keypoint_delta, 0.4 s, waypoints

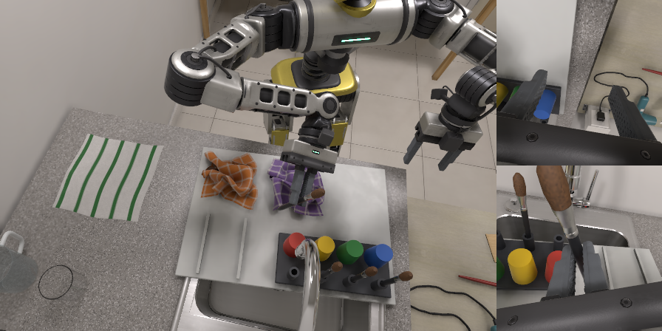R 128 647 253, -23 42 -88, -92 -37 7, 10. L 440 659 359, -6 97 -26, 98 0 -20, 72. Base. Camera 1011, 3 89 46, 100 -3 0

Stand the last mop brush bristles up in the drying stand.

R551524427472454487480465497 L500500500 B500500500
